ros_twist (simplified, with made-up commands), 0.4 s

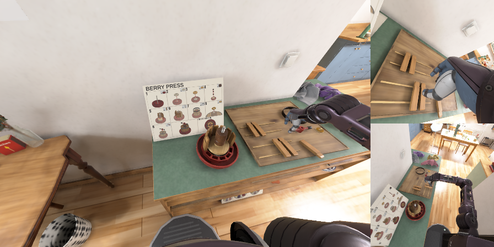R 388 -517 984, -5 -10 -99, 91 -42 0, 24, tips 12 14 104, 13 65 106, 5 37 62, -8 34 55, -18 34 48. Base. Camera 128 -19 1383, 67 -13 -73, -19 -98 0

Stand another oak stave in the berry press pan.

twist: {linear: {x: -0.102, y: -0.245, z: -0.138}, angular: {x: 0.10, y: -0.08, z: -1.09}}
gripper: {position: 0.024}
thumb: {thumb_x: 0.002, thumb_y: 0.002, thumb_z: 0.000}
index: {index_x: 0.000, index_y: -0.003, index_z: -0.002}
middle: {middle_x: 0.000, middle_y: 0.000, middle_z: 0.000}
ring: {ring_x: 0.000, ring_y: 0.000, ring_z: 0.003}
little: {little_x: -0.001, little_y: -0.003, little_z: 0.004}
cmd_vel: {linear: {x: 0.000, y: 0.000}, angular: {z: 0.000}}
